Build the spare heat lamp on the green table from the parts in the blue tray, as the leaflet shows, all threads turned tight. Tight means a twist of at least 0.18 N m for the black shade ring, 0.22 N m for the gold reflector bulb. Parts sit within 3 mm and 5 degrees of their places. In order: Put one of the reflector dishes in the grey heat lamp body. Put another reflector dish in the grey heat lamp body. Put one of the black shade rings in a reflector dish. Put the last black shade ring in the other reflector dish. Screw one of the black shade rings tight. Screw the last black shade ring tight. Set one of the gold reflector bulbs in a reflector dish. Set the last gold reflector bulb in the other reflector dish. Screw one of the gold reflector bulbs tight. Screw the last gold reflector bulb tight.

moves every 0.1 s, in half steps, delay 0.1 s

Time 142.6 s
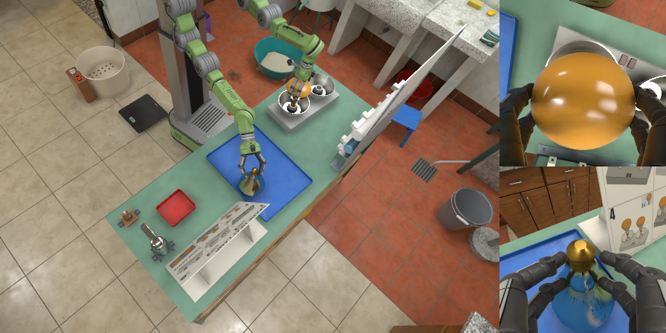C562 R534807403521557421403500475034t519476647i518526647m482526647r482473647e476759515 L588783511500600501559499581112t518565648i518437648m482437648r482564648e545736574

Rt500502500i500499500m500496499r500503499 L500502504498620502500
Rt500511497i500488496m500485495r500516495 L500502504498610502500t500481503i501526503m501526503r501472503
Rt500519493i500475490m500472489r500529489 L502502504498570502500t500494501i500509502m500509502r500491502
Rt500523489i500468484m500465483r500535484 L500502504498528502500t500501500i500499500m500499500r500501500
Lt500502500r500501500
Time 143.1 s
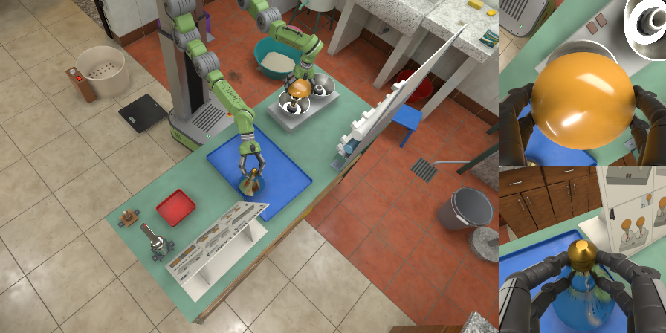C562 R534807403521557421403500475026t519479647i518522647m482525647r482475647e476759515 L588784511501600500600499499113t519565648i518436648m482436648r482564648e545740574

Rt500521490i500470485e502498498 Lt500502500i500499500m500499500r500502500e504508498
Ri500470486m500465484 Lt500502500i500499501m500499501r500502501
Lt500506500i500495501m500496501r500504501
Li500494500m500494500r500505500
Lt500504499i500495499m500495499r500504499
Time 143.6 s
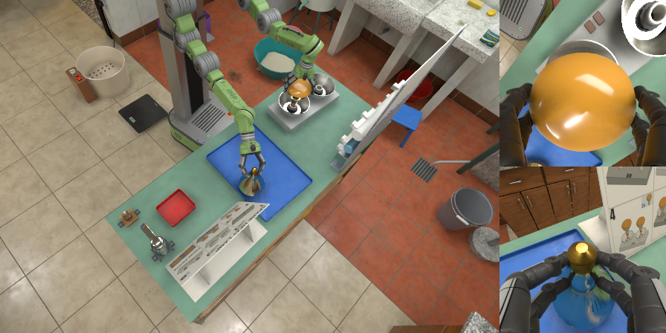C562 R534806403520558421403499474024t519480646i518520646m482525647r482475647e476758514 L588784511500600500600500497122t519570648i518432648m482432648r482569649e546741574

Lr500503498
R500494502 L500492504i500498499m500498499
R500486504 L500480504r500502499
R500470508498500494500t500518493i500474489m500468487r500531487 L498462504498498500500m500499499
R504452514500498488500t500513495i500480492m500474490r500525491 L496444506494496502500
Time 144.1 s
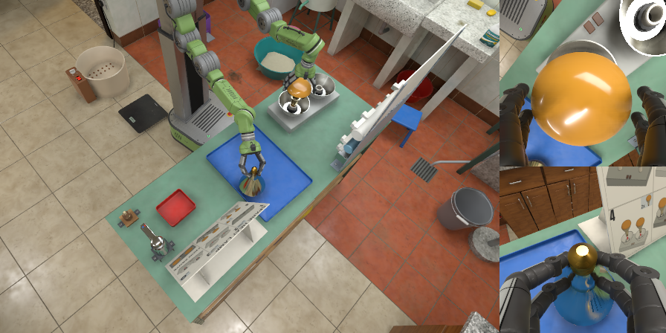C562 R534805403521558421403500474024t519481646i518520646m482525647r482476647e476758515 L588782511500600500600500497126t519574647i518426647m482427647r482574647e546740573

R509442530507496472500 L492424508484492508500
R517438550511492454500t500515494i500478491m500472489r500526490 L490412508470486511500
R526444575521488432500t500517493i500475489m500469487r500529488 L486410510456476519500
R536452591530484417500t500519492i500472487m500466485r500532486 L482410510443472527500
R540458597540478411500t500520491i500471486m500465483r500534484 L480414510439470533500e506522570
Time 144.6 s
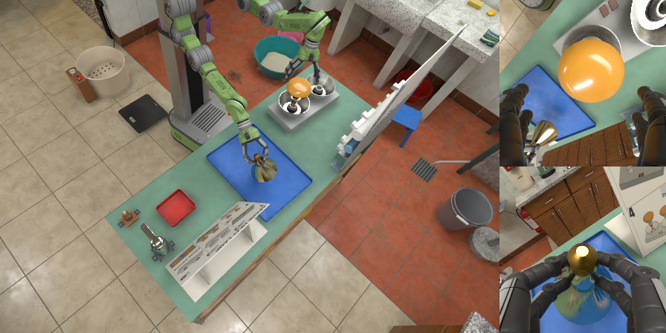C562 R540792415549553430414541471024t519481646i518520646m482524647r482476647e468757523 L585761511492596473599511510126t519574647i518426647m482426647r482574647e547736580

R542462597546474411500e476508517 L482420508439472535500e504530568
R548462595554470413500 L484432504447478531500
R550464597562464419500 L486450504457482527500
R556458597568458427500 L492466502472488519500
R560456599571450434500 L496480502484494512500
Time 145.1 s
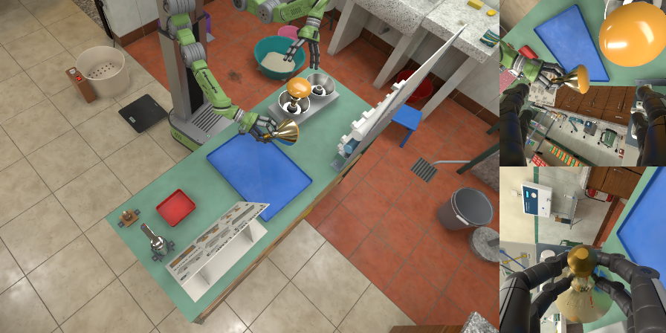C562 R554781442592522468475597494023t519481645i518520645m482524647r482476647e460761531 L581742511481570431589542518126t519574647i518426647m482426647r482574647e548744596

R560456599573444444500
R558460601573440452500 L498498502
R550466599565442461500
R536476593557446471500
R520486576542456481500
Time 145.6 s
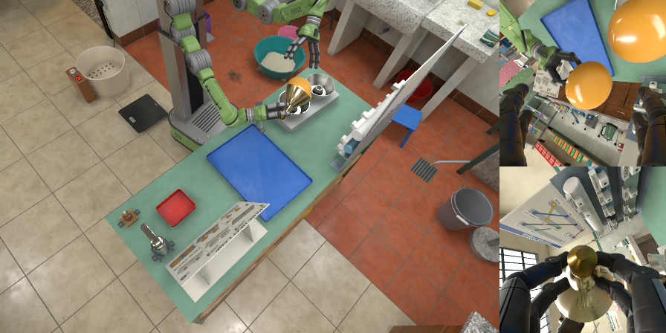C562 R569770469597483517506586551022t519481645i518519645m482524647r482476647e467763523 L581741510480566428587546518126t519574647i518426647m482426647r482574647e548746597

R511494560528468489500e522520490 Le502498498
R503498536514482494500
hold
hold
hold
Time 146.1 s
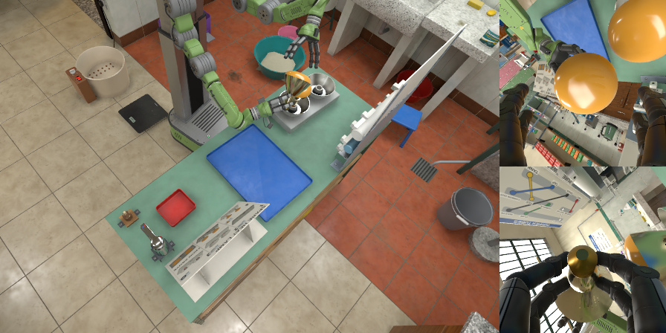C562 R571769479590471532500575566022t519481645i518519645m482524647r482476647e471766521 L581741511480566428587546518126t519574647i518426647m482426647r482574647e547745597

L498500502
hold
L498500502
L498500502
hold
Rt499519492i500472488
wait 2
L502506496498504504500
L504514486498506506500
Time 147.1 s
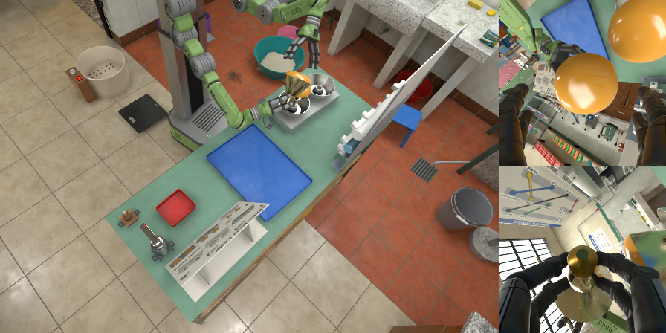C562 R571769479590472532500575566022t518481645i518519645m482524647r482476647e471766521 L581741510480566428587546518126t519574647i518426647m482426647r482574647e547746597

L505526474500508508500
L503532466500510508500
L495536462498508506500
L487536462
L485530468
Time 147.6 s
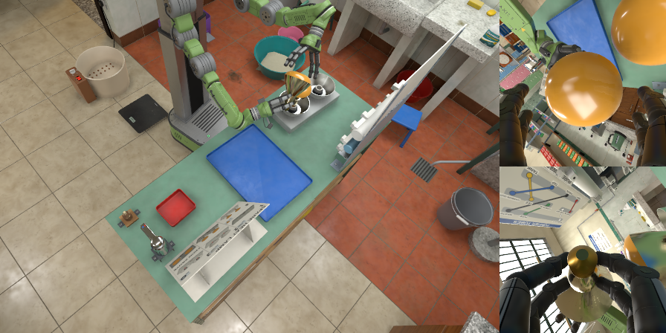C562 R571769479590472532500575566022t518481645i518519645m482524647r482476647e471766521 L581748503470564429585552511126t519574647i518426647m482426647r482574647e550745593

L487522476t500497500i500503500m500503500r500497500
L490514486t500491500i500508500m500508500r500492500
L496508494t500488500i500511500m500512500r500489500
L498502500t500492500i500505500m500504500r500495500
L498498502500500502500t500496502i500507503m500508503r500493503
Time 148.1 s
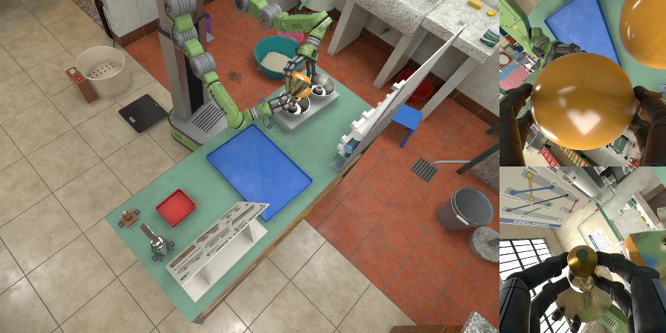C562 R571769479590471532500575566022t518481645i518519645m482524647r482476647e471766521 L579754496470564429585552510117t519566647i518434647m482434647r482566647e549747591

L498498504t500488503i500521504m500522504r500480504
Lt500478504i500534504m500535503r500467503
Lm500532502
Lt499478503
Rt500514495i500479492m500473490r500527489
Rt500505498i500493498m500490497r500510497
R500498504502500500500t500499500i500501500m500501500r500499500
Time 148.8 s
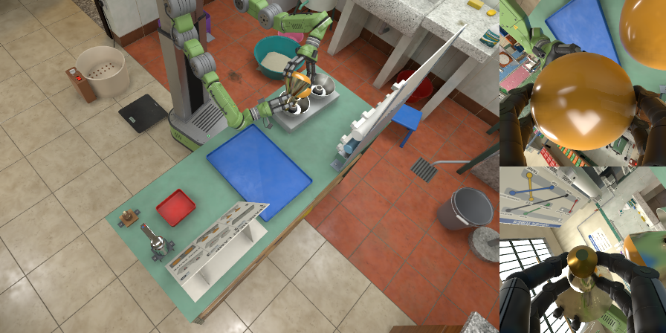C562 R571769479590472532500575566022t518481645i518519645m482524647r482476647e471766521 L579754496469564429585552511113t519565648i518437648m482437648r482563648e549747591

R498498504t500499500i500501500r500499500
R496498504500500498500t500499500i500501500m500502500r500498500
R484502500t500498500i500501500m500502500r500498500
R472506493t500494500i500506500m500505500r500495500
R454512487498500500500t500486500i500514500m500510500r500490500
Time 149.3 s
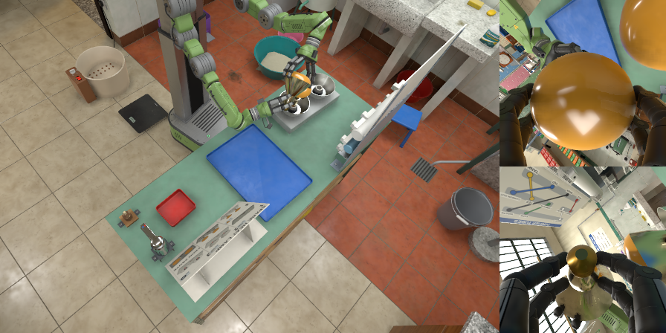C562 R570770479590471532501575566029t519478646i518523646m482527647r482474647e471766521 L578754496469564429584552510113t519565648i518437648m482437648r482563648e549747591

R444514485492502500500t500494500i500506500m500502500r500498500 L500496504500498500500
R450514491476504501500t500494501i500506501m500504500r500495500 L504492508504492506500
R464508499458508501500t500493501i500508501m500508500r500492500 L514486514512482514500
R484502510434510501500t500487501i500513501m500514500r500486500 L527474527523468527500
R502496520412510500500t500484500i500517500m500517500r500483500 L539466537531454539500
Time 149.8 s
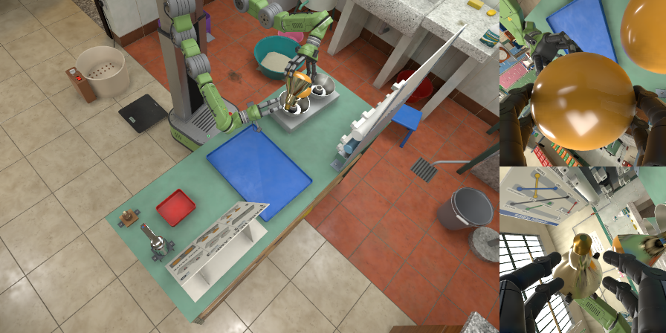C562 R558773476592477533502585553053t519466647i518534647m482535647r482466647e465768521 L580753497470565430581556518113t519565648i518437648m482437648r482563648e549746591

R515488526398508500500t500483499i500518499m500518499r500482499 L551460543541438549500
R521488528392504500500t500483499i500518499m500518499r500482499 L557458545547426555500
R523488529390496498500t500483500i500518500m500518500r500482500 L561462543547418557500
R521488530390490498500t500481500i500518500m500518500r500481500 L561472535547414555500e528416493
R521488530392482500500t500490501i500513500 L559482527545412549500e532432485
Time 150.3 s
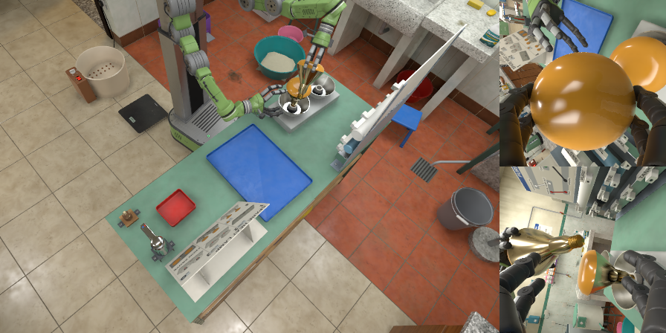C562 R562773482593508535505594465106t519439647i518561647m482562647r482439647e464768526 L594745507476577441524563574113t519565648i518437648m482437648r482563648e555726591

R523488529394476502500t500494500 L559490523543410545500e534446479
R523490529394468502500t500497500i500502500r500499500 L557498523543406543500e534456479
R523488531396460502500t500498500 L553502525541404539500e530458481
R523488531400452502500 L545514531537402533500e520472488
R523488531404448504500 L539524539537400529500e516486494
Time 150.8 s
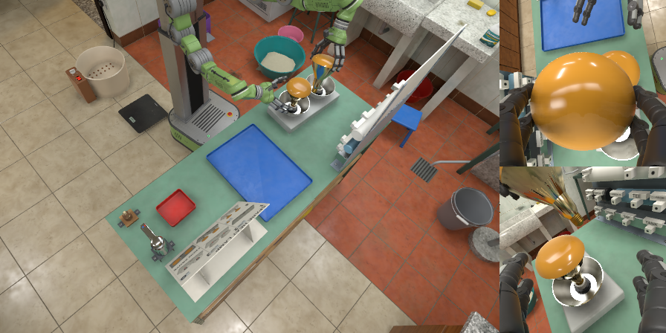C562 R568771489585543532524523406126t519425647i518574647m482574647r482426647e469766528 L610743514482589459435521573113t519565648i518437648m482437648r482563648e564711587

R523488531408442506500 L531538549535398527500
R523486531412436506500 L523544555534396523500
R523490531416430508500 L519554558532394517500
R525490531420424510500 L519552558530394513500
R525488531426420512500 L517552558528394511500
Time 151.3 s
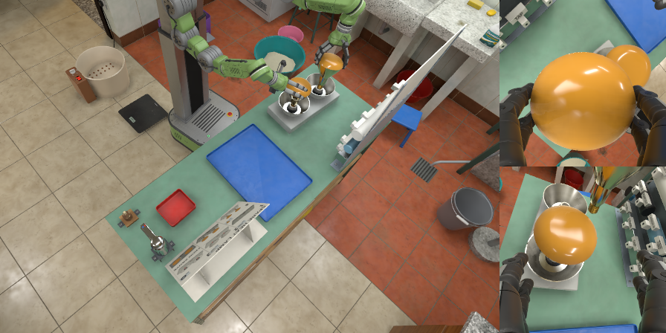C562 R574770496566571525570455445126t519426647i518574647m482574647r482426647e481760526 L619754526491597477401489490113t519565648i518437648m482437648r482563648e565709589

R523490531432416514500 L517552558526394507500
R523490531438412515500 L517550554524402503500
R523490529442408517500 L515542546520412500500
R525490529448404519500 L509530536516432498500
R525490531456402521500 L503520526510454498500
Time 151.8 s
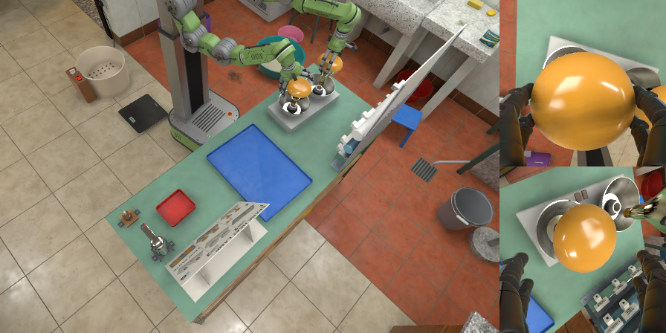C562 R581768503538591516582459541126t519426647i518574647m482574647r482426647e498748527 L625768541499600495450495414113t519565648i518437648m482437648r482563648e564713591

R523490531461402523500 L500508514506476498500
R521490528467404525500e555418523 Le510548492
R517492526477418524500
R512494520484434518500
R506496512490456512500
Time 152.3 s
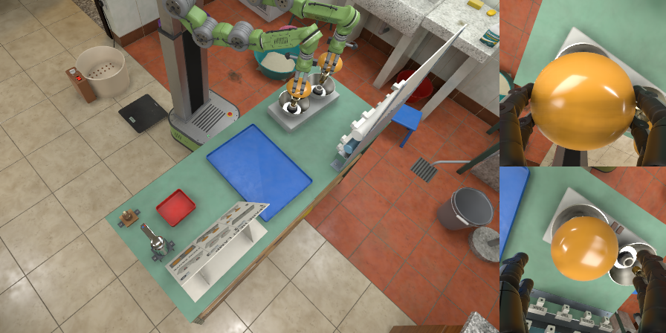C562 R587766510507600505521494598126t519426647i518574647m482574647r482426647e513730533 L626771544500600500470500405113t519565648i518437648m482437648r482563648e564721591

R502496508494476506500
R498498504498490502500
hold
Lt499477503i501531503m501531503r501470503
hold
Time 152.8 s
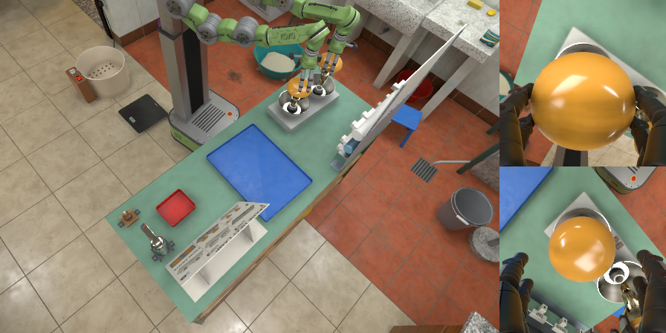C562 R588766512500600501498499600126t519426647i518574647m482574647r482426647e517727534 L626771544500600500470500405113t519565648i518437648m482437648r482563648e564721591

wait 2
R494498500
R492498498 L494496502
R492500500
hold
L494498502
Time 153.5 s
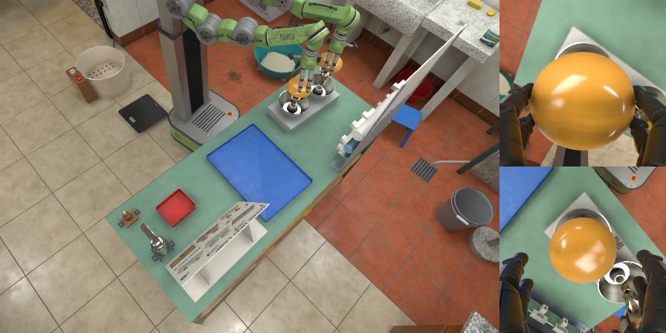C562 R588767511500600501498499600126t519426647i518574647m482574647r482426647e517728534 L626771544500600500470500405113t519565648i518436648m482437648r482563648e564721591

hold
R496500500 L494502502t499480503i501527503m501528503r501474503
R494508500 L494510502500496500500t499482503i501525503m501525503r501476503
R494520502 L494522502500492500500t499483503i501523503m501523503r501478503
R496534502 L492536502500492500500t499484503i501522503m501522503r501479503
R496544504498500500500 L494544502500492500500t499485503i501521503m501521503r501480503
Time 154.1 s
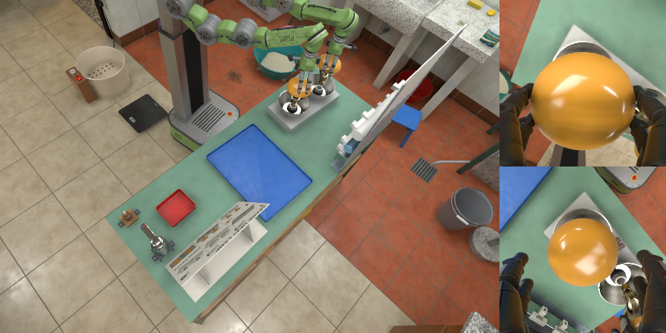C562 R588770511500600501498499600126t519426647i518574647m482574647r482426647e517729534 L625775544500600500473500404113t519566648i518436648m482437648r482563648e564723591

R496550502 L496540502i501520503m501520503r501481503
R496548502t500505500i500496500m500496500r500505500 L496530502i501519503m501520503r501481503
R494540502i500495500m500495500 L494520502i501519503m501519503r501481503
R494528502r500504500 L494512502i501519503m501519503r501482503
R496514502t500503500i500496500m500496500r500504500 Li501519503m501519503r501482503
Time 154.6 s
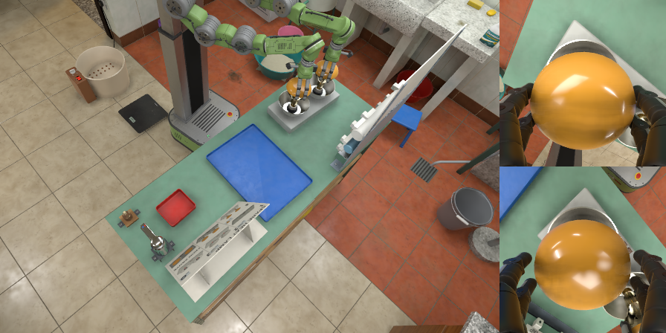C562 R588782512500600500498500600123t519431647i518569647m482569647r482431647e516739535 L625783544500600500476500403114t519566648i518436648m482436648r482563648e564729591

R496506500i500496500m500496500r500504500 Li501519503m501519503r501482503
Rt500503500r500501500e502482498 Li501519503m501519503r501482503
Rt500503499r500499500 Li501519503m501519503r501483503
Rt500503501i500494502m500494502r500508502 Li501519503m501519503r501483503
Rt500508502i500484503m500485503r500518503 Li501519503m501519503r501483503
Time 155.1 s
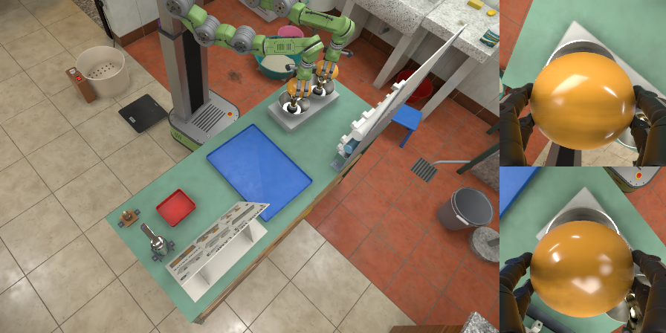C562 R588784512500600500499500600115t519434647i518565647m482564647r482433647e516739535 L625783544500600500476500403114t519566648i518436648m482437648r482564649e564729591

Rt500514503i500477503m500477503r500525503 L496498502500500500500i501519503m501519503r501483503
Li501519503m501519503r501483503
Li501519503m501519503r501483503
Li501519503m501519503r501483503
R496498500500508500500t500511502i500480502m500481502r500521503 L496498502502512500500t499487502i501518502m501518502r501484502
R496498500500536500500t500510502i500482502m500483502r500519503 L494500502502554500500i501516502m501516502r501485502
R496498502500562500500t500508502i500485503m500485502r500516503 L494502502500594500500t498488502i501515502m501515502r501486502
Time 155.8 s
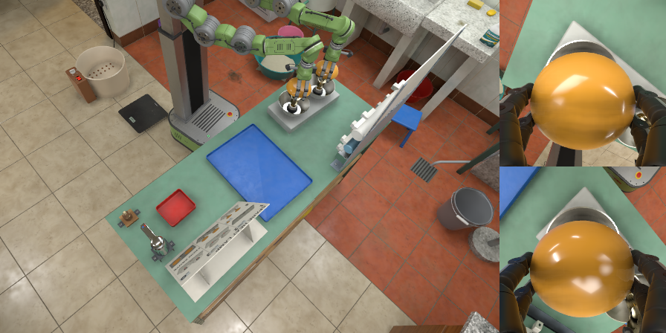C562 R588783512500600500501500600112t519435648i518564647m482563648r482435647e516739535 L625783544500600500473500404114t519566648i518436648m482437648r482564649e564729591

R496498502500576500500t500507502i500487503m500487503r500514503 L494502502500614500500t498489502i501514503m501514503r501487502
R496498500500578500500t499506501i500489502m500490502r500513502 L494502502502618500500i501514503m501515503r501488502
R496498500500578498500 L494502504502618500500t499490502i501514503m501515503r501489502
R496498500500578498500t500507502i500487502m500488502r500514503 L496502504502618500500i501515503m501515503r501490502
R496498502500578500500r500514503 L496502504500618500500i501515503m501515503r501490502
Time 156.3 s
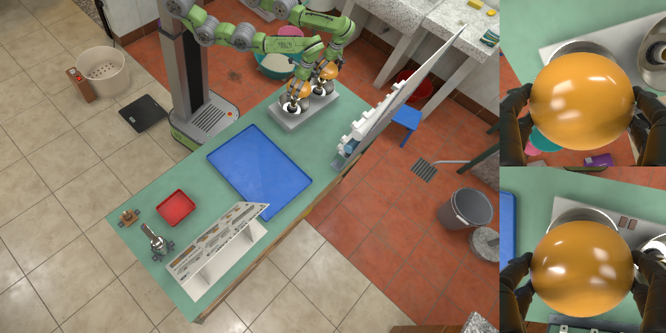C562 R588784512500600500562501579113t518435648i518564647m482563648r482434647e515735535 L625784544500600500405500470114t518565648i518435648m482435648r482563648e564733591

R496498502500578500500 L496502502500618500500i501515503m501515503r501490502
R496498502500578500500t500508501m500487502 L496502502500618498500i501515503m501515503r501490502
R496498502500578500500i500485502m500486502r500516503 L494500502500618498500i501514503m501514503r501490502
R496498502500578500500 L494502502502618500500
R496498502500578498500t500509502r500517503 L496502502502618500500
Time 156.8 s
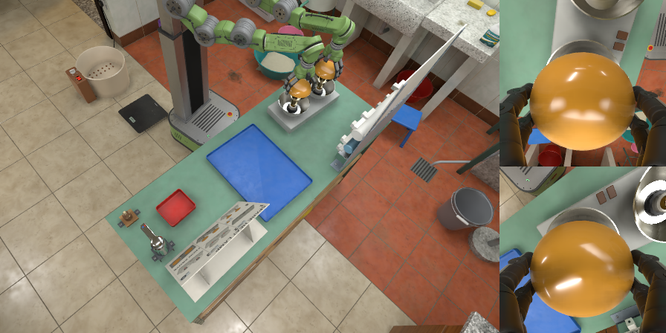C562 R588784512499600500598501518113t519435648i518564647m482563648r482434647e514730536 L626784544500600500429500570114t518565648i518435648m482435648r482563648e565737591

R496498502500578500500t500508502i500486503m500487502r500516503 L496502502500618500500
R496498502500578500500t500507502i500487503m500488502r500515503 L496502502500618500500
R496498502500578500500i500488502m500489502r500514502e502486498 L496502502500618500500e506520494
R496498502500578500500i500487502m500488502 L494502502500616500500
R498498502500578500500t500508501i500485502m500486502r500515502 L496502502500618500500
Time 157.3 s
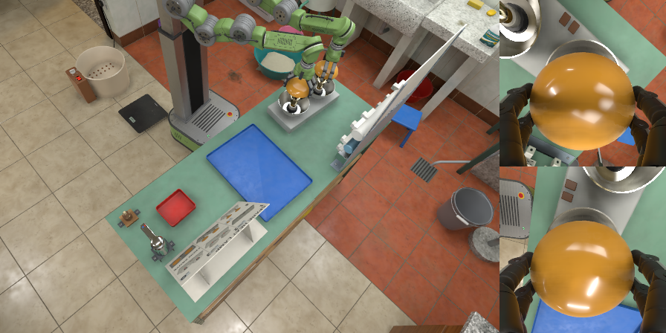C562 R588784512499600501585501448113t519435648i518564647m482564647r482435647e514725535 L626784544500600500530500595114t518565648i518435648m482436648r482563648e566739590

R498498502498578500500r500515503 L496502502500618500500
R496498502498578500500 L494502502500618500500
R498498502500578500500t499507502i500486503m500487503r500514503e510556496 L494502502500618500500e500498498
R498498502500578500500t499506501i500487502m500488502r500513502e510556494 L494502502500618500500e500494500
R498498502500578500500i500488502m500489502e506524496 L494502502500618500500e500494500
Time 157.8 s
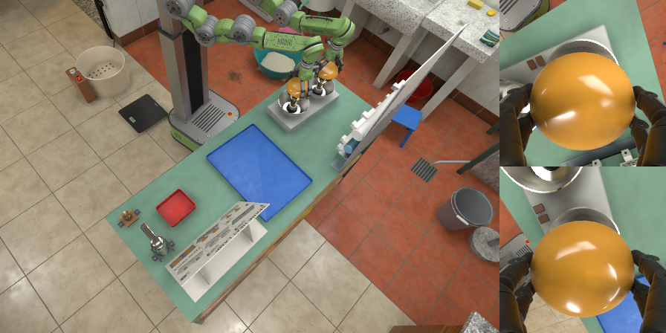C562 R588784512499600501530501404113t519435648i518564647m482564647r482435647e514729535 L626784544500600500598500518114t518565648i518435648m482436648r482563648e566741589

R498498502500578500500m500488502 L494502502500616500500
R498498502500578500500i500487502 L494502502500618500500
R498498502500578500500e502498498 L494502502500618500500e502502500
R498498502500570500500t500504501i500492502m500492502r500508502 L496502502500606502500t500493502i501510502m501510502r501493501
R498498502500544500500t500501501i500498501m500498501r500502501 L496502502500566502500t500498501i500503501m500503501r500498501
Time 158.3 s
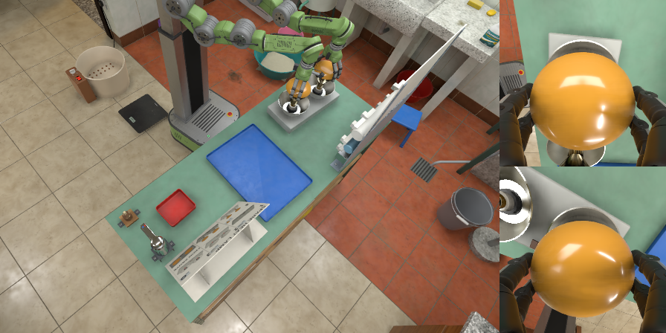C562 R588784512500600501459501409113t518435648i518564647m482564647r482435647e514731535 L625784544501600500562500421114t518565648i518435648m482436648r482563648e565742590

Rt500499500i500501500m500501500r500499500 L496502502500524500500t500501500i500499500m500499500r500501500
Rt500499500i500501500m500501500r500499500 Lt500501500i500499500m500499500r500501500
R498498500500488500500t500498500i500501500m500501500r500498500 L496500502500486500500t500502500i500499500m500498500r500502500
R496498500500446500500t500497500i500502500m500502500r500497500 L496498502500446500500t500502500i500498501m500498501r500502501
R496498502500404500500t500493499i500506500m500506500r500494500 L496498502500406500500t500506499i500497500m500496500r500505500
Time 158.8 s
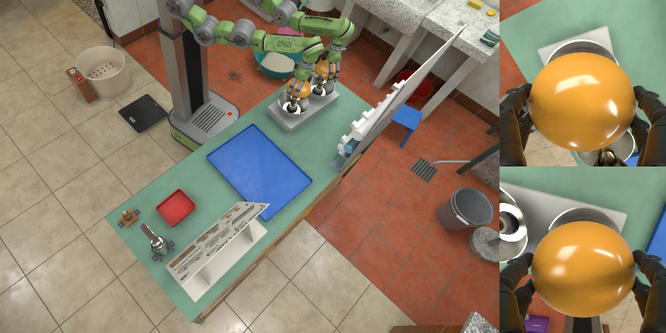C562 R588784512500600501444501417118t518434648i518567647m482567647r482433647e514731535 L625785544500600500539500408119t519568648i518433648m482433648r482565648e565742590

R496498502500386500500m500507500r500495500e508526498 L496496502500386500500i500496499m500496499r500505499
R496498502500382498500i500504500m500505500 L496496502500384500500i500496499m500496499r500505499
R494498500500382498500m500501500r500499500 L496496504500384500500r500504499
R494498500500382500500t500499500 L496496504500382500500
R496498502500384500500 L496496502500384500500r500501499
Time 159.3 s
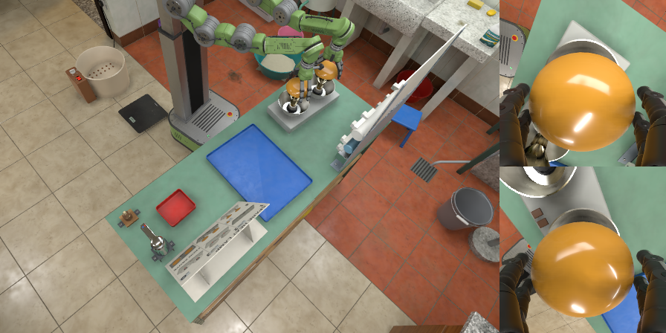C562 R588784512500600500539500408126t518427647i518574647m482574647r482426647e515737535 L625785544500600500598500481126t519574647i518427647m482427647r482573647e565739590

R496498502500384500500e510518496 L496496502500384500500
R496498502500382500500 L496498504500384500500
R496498500500382500500 L496498502500384500500
R496496500500384500500 L496496502500384500500
R496498500500384500500 L494498502500384500500
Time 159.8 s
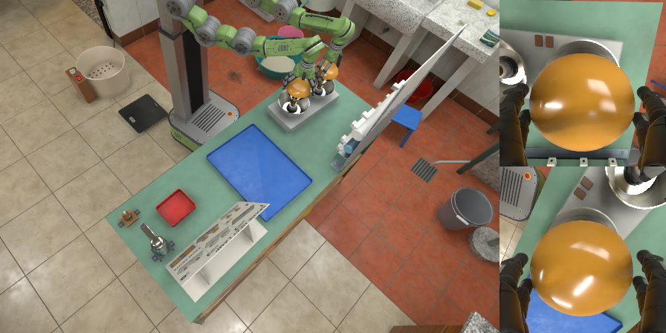C562 R588784512500600500600500492126t518426647i518574647m482574647r482426647e516741535 L626784544500600500564500577126t519574647i518426647m482427647r482574646e565736590

R496498502500384500500 L494498504500384500500
R496498502502384500500 L494496502500386500500
R494498502500382500500 L496496502500384500500
R494496500500382498500 L496496502500384498500
R496498502500384500500 L496498502500384498500
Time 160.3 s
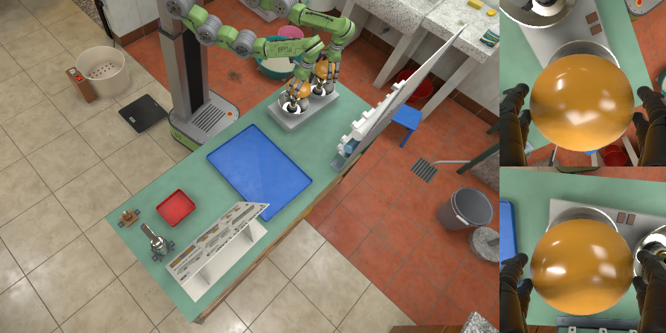C562 R588784512500600500554500584126t518426647i518574647m482574647r482426647e517744535 L625784544500600500463500593126t519574647i518426647m482427647r482574646e564729591

R496496500500384500500 L494498500500386500500
R496498502500382500500 L496496500500384500500
R496498500500382500500 L496496502500384500500
R494498502500384500500 L496496502500384498500
R494496502500396500500t500504500i500497500m500497500r500503500 L496498502500396498500t500496500i500503500m500503500r500496500
